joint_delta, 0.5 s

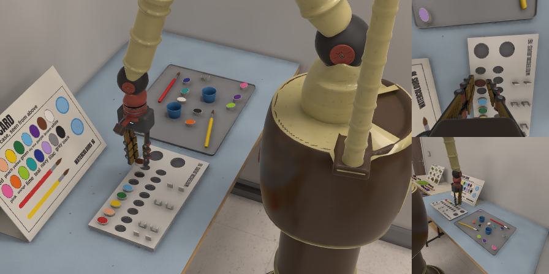R joints -1 33 44 86 -1 17 104, 550 12 73, 0 -1 -100, -98 20 0, 30. Torso joints 385. Base. Camera 63 1256 1284, 17 -74 -65, -97 -23 1

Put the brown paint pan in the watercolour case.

R487519505488514487493496 B500500500
